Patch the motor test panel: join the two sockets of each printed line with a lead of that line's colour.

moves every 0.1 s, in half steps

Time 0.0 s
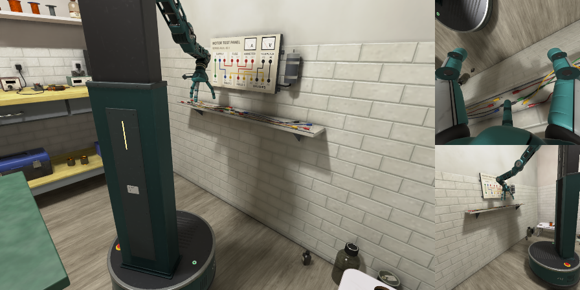C522 R473558587500600500524500597148t500416653i573542653m427542653e456475546

hold
R503506502501498496500t500506500i495497500m505497500
R508518505503494488500t500512500i490494500m510494500
R513528506505484477500t500511500i490494500m510494500
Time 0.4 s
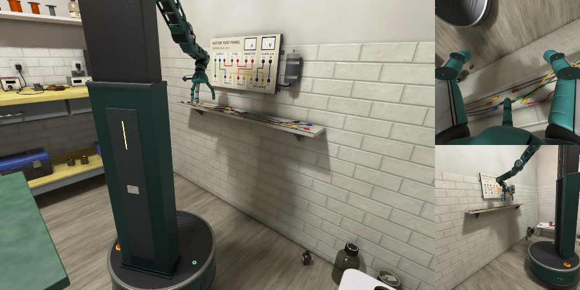C522 R474560587506600502520497598133t500425653i565537653m435537653e456475547

R518536505505476467500t500509500i491495500m509495500
R522532500500468457500t500506500i491495500m509495500
R522518495494460446500t500505500i491495500m509495500
R518500490491456441500t500505500i491495500m509495500
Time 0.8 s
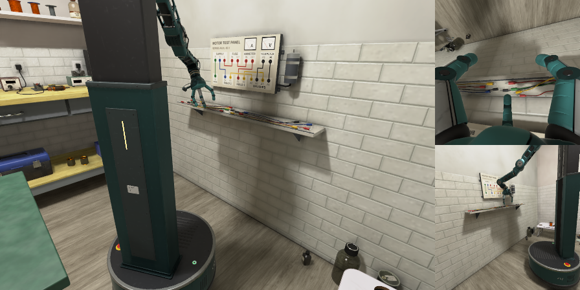C522 R479565587533594505497495600113t500433653i555532653m445532653e448478545

R516484482486458438500t500507500i491495500m509495500
R516476475486460438500t500508500i490494500m510494500
R517472470487458436500t500508500i490494500m510494500
R519468467487456436500t500508500i490494500m510494500
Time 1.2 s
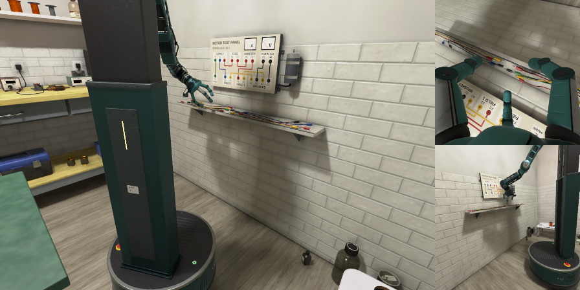C522 R484560583568572513468513594089t500442653i544525653m456525653e437486536

R517466466488456437500t500508500i490494500m510494500
R516466465489458440500t500508500i489494500m511494500
R513466465489460443500t500509500i489494500m511494500
R509470472492464454500t500512500i489493500m511493500
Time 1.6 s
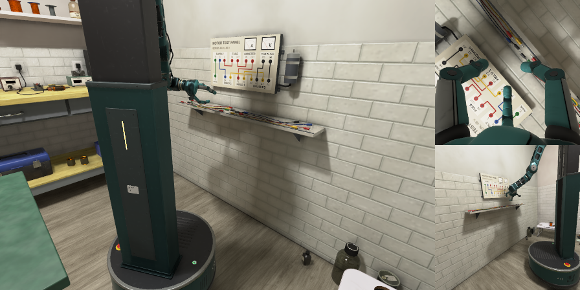C522 R488551576586536535451542577059t500454653i530517653m470517653e433495520

R504478479494472465500t500512500i489493500m511493500
R503486485495484478500t500513499i493496499m507496499
R502494494498494489500t500513499i494497499m506497499
Rt500513500
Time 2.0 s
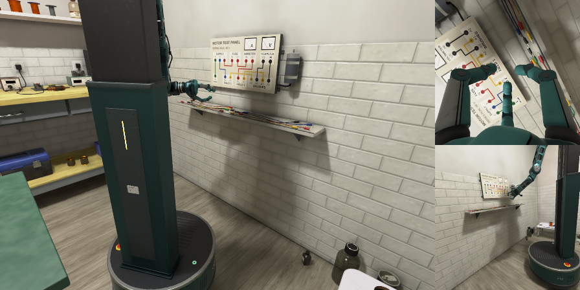C522 R488548574586525544450550570034t500471652i520512652m480512652e433497513

Rt500501500
R501500498500500500500t500506497i488493495m512493495
R501500498t500503500i499500500m501500500
Rt500505499i496498498m504498498
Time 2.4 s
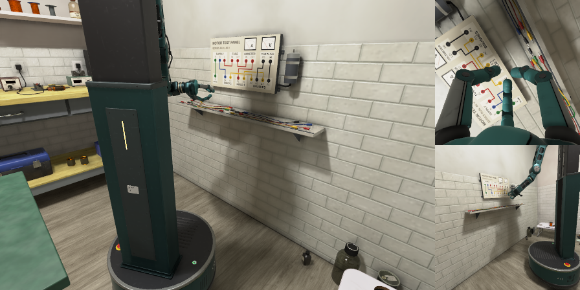C522 R488548573586525544450551570021t500477652i515508651m485508651e433497513

Rt500511496i489494494m511494494
Rt500501501i504502502m497502502
Rt500502500i499499500m501499500
R500498500t500495503i509505505m491505505
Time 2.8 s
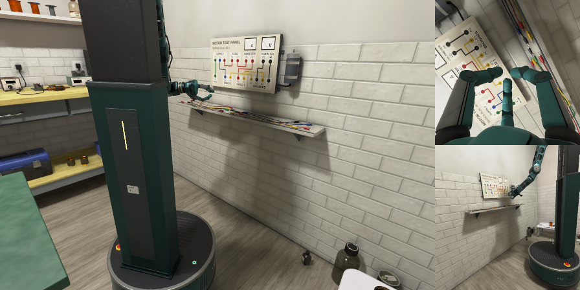C522 R488548574586525544450551570015t500481651i513508650m487507650e433497513

R500498500m494503502e501510491
Ri505503502m495503502e502514487
Re501518484
Re501518484
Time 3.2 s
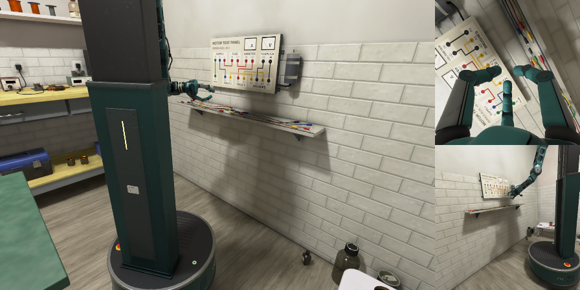C522 R488548573586525544450550570025t500478652i518510652m482510652e434500511

Re502522482
Re501524479
Re501528479
Re501530479
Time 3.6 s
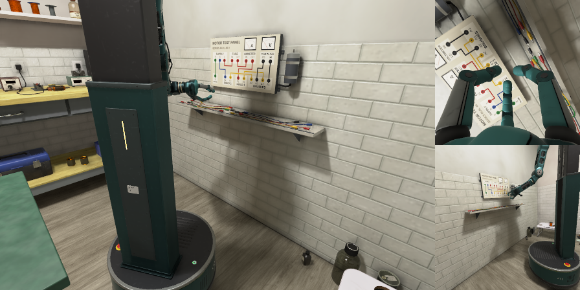C522 R488548573586525544450551570026t500478653i518511652m482510652e434505507

Re501532479
Re501534479
R500498500e501536479
Re500536481
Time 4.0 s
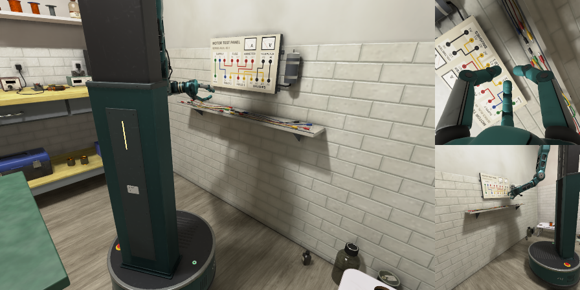C522 R488548574586525544450550570026t500478653i518511652m482510652e434512502

Re502538482
Re502540482
Re501542484
Re502542487
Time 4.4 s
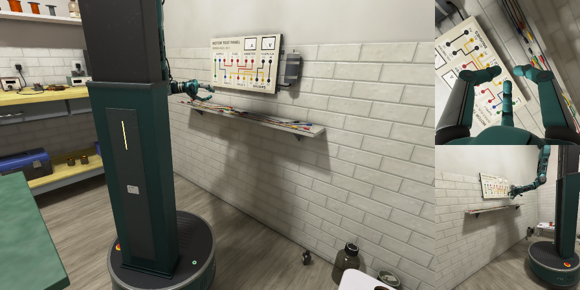C522 R488548573586525544449550570026t500478653i518511652m482510652e435521498

Re500542488
Re500542488
Re501542491
Re500542493
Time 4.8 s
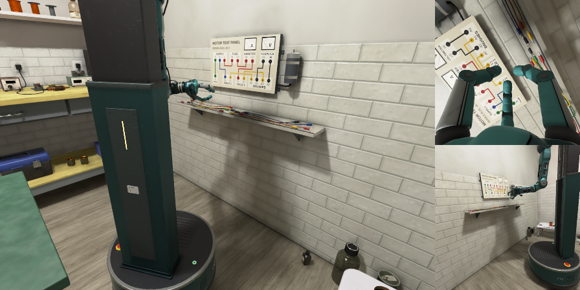C522 R488548574586525544449550570026t500478653i518511652m482510652e435530496

Re502542494
Re501542496
Re499542497
Re501542498
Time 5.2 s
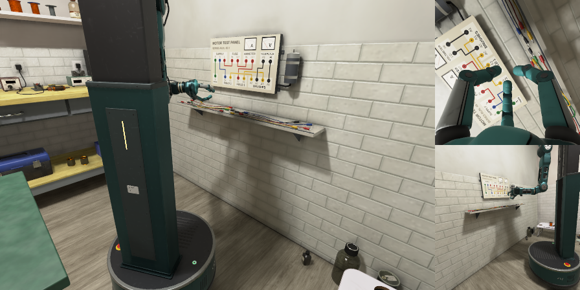C522 R488548574586525544449550570026t500478653i518511652m482510652e435539495

Re500542500
Re499542502
Re501542503
Re499542504
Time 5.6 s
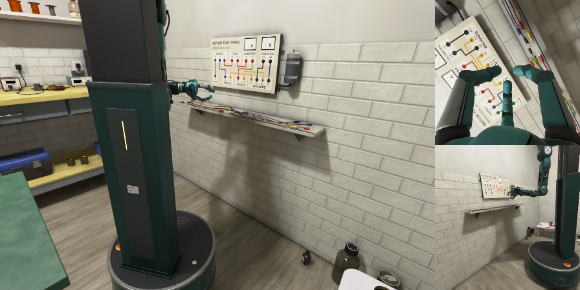C522 R488548573586525544449550570026t500478653i518511652m482510652e435548495

Re499542504
Re500542507
Re499542509
Re498542511
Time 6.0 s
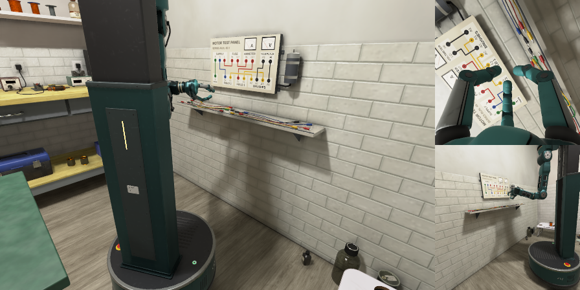C522 R488548574586525544449550570026t500478653i518511652m482510652e435557496

Re500542512
Re498542513
Re498542513
Re499540516
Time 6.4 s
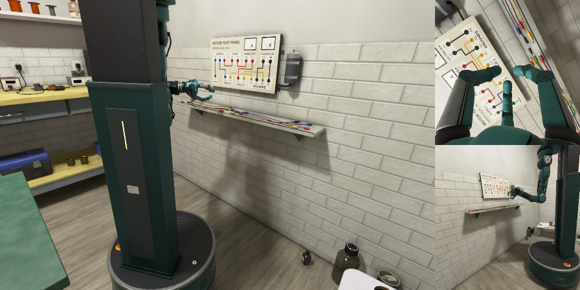C522 R488548574586525544449550570026t500478653i518511652m482510652e435566499

Re499540516
Re498540518
Re498536518
R500502500e499532516
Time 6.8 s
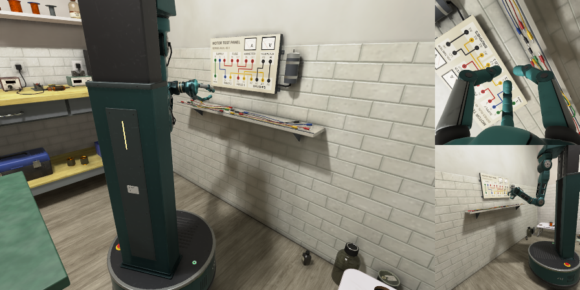C522 R488548574586525544449550570026t500478653i518511652m482510652e434574503

R500502500e498526513
Re498522513
Re498520513
Re500520512
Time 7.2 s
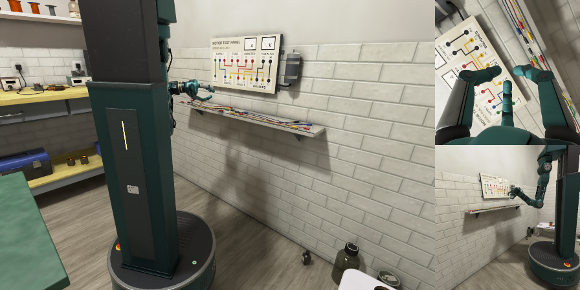C522 R488548574586525544449550570026t500478653i518511652m482510652e434579506

Re500516512
hold
Re500510507
hold
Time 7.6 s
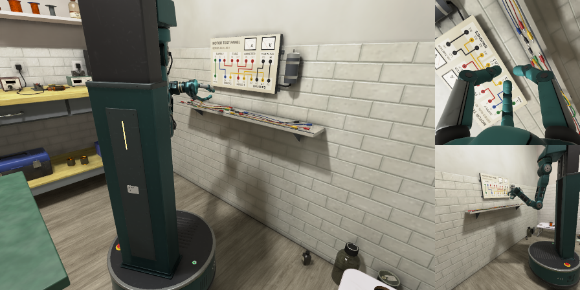C522 R488548574586525544449550570026t500478653i518511652m482510652e434582508

R500502500
Re501504503
hold
hold
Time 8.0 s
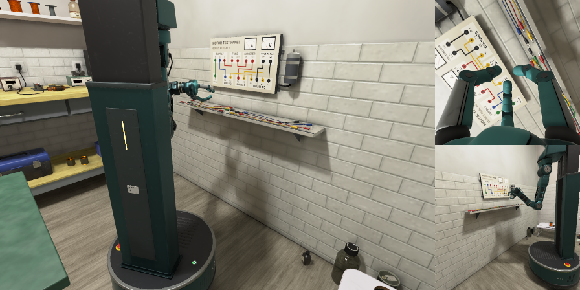C522 R488548574586525544450550570026t500478653i518511652m482510652e434583508

hold
hold
B501500497
B507500485
B515500467
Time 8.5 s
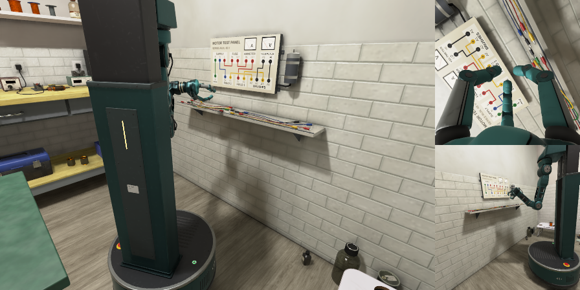C522 R490548573587525543451550571026t500478653i518511652m482510652e435583509

R503502502 B523499450
R505504503 B527499440
B529498438
B526499444
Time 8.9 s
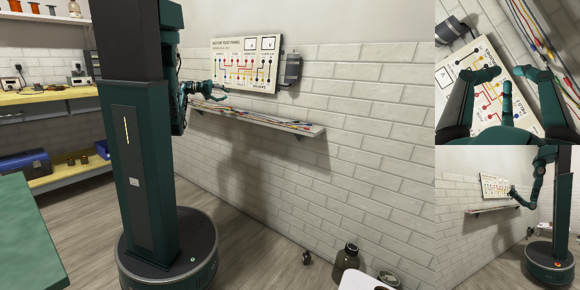C522 R510548573593525528463551578026t500478653i518511652m482510652e445583518

B520499458
B511500476
R497498498
hold
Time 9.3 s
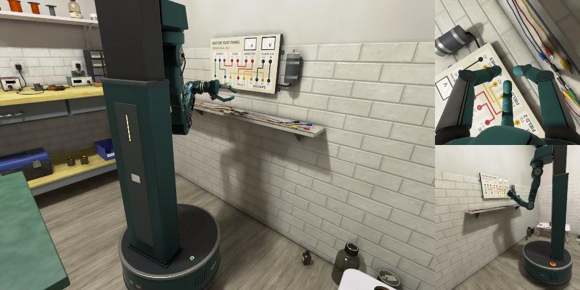C522 R520548571595525520470550581026t500478653i518511652m482510652e450583522

hold
R499500502
hold
hold
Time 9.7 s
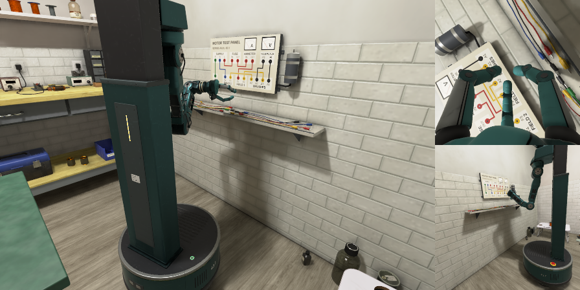C522 R519548571595525520469550581026t500478653i518511652m482510652e450583522

hold
hold
hold
hold
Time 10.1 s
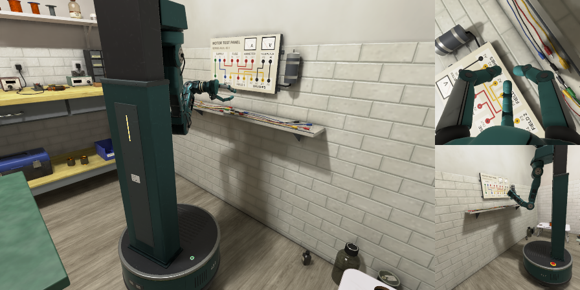C522 R519548571595525520469550581026t500478653i518511652m482510652e450583522

R497506515493500503500t500502499i498499499m502499499
R494512534486502507500t500506498i493496497m506496497
R488522562474504514500t500502499i498499499m502499499
R485532586462504521500t500504499i494497498m505497498
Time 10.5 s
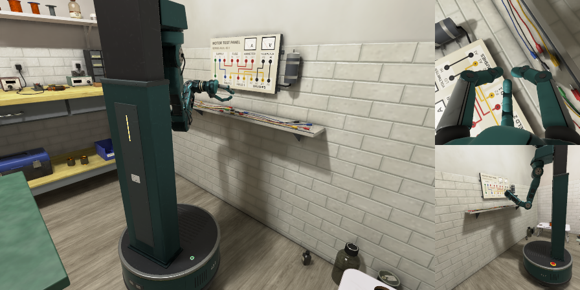C522 R518552581593534514467559574017t500482651i514508651m486508651e451581529

R480538604452502526500t500498501i502501502m498501502
R476540613448502528500t500501500i499499500m501499500
R474538612447502530500t500498501i503502502m497502502
R474538610447500530500
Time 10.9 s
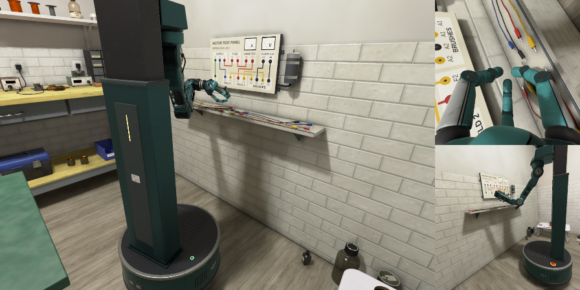C522 R512561604584554494455575548018t500482652i515509652m485509652e451570552

R479542598453496529500
R485546586458494525500
R491546566464492522500
R497546546474492519500
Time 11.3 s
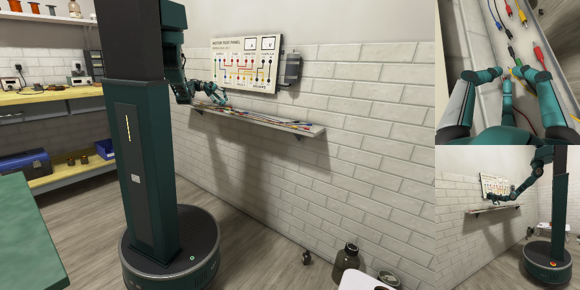C522 R509570619574563479441577523021t500481652i516509653m484509652e451553569

R500534526487494513500
R501514510496496507500
hold
hold
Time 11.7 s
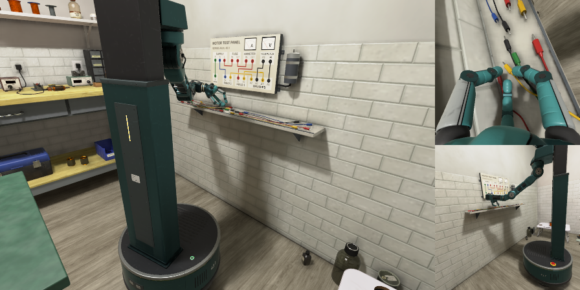C522 R509573622572566477437575519021t500481652i516509653m484509652e452549572

hold
hold
hold
R508504498
R518508498
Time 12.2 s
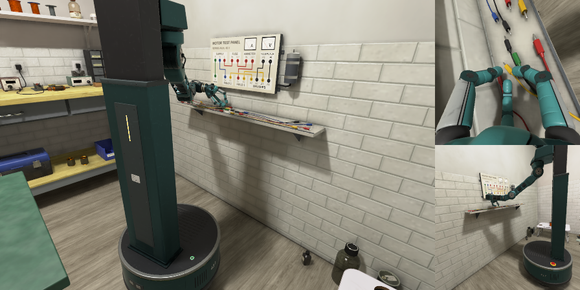C522 R510574621572566478437575519021t500481652i516509653m484509652e452550572

R525512498500502500500
R525514498
R518516498
R510516499t500501500i499500500m501499500
